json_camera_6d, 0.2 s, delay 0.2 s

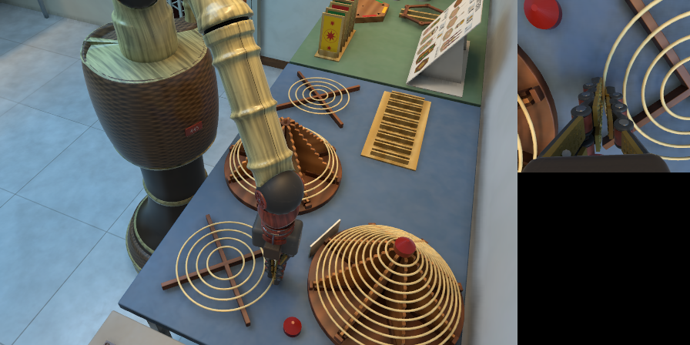R 36 222 878, 0 69 73, -96 -20 19, 3. Base. Camera 825, 0 -68 -73
{"arm": {"position": [0.036, 0.222, 0.878], "rotation": [-0.274, 0.699, -0.660, -0.962, -0.200, 0.187], "gripper": 0.003}, "base": [0.000, 0.000, 0.000]}

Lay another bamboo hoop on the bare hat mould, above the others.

{"arm": {"position": [0.041, 0.181, 0.851], "rotation": [-0.266, 0.702, -0.660, -0.964, -0.195, 0.181], "gripper": 0.000}, "base": [0.000, 0.000, 0.000]}
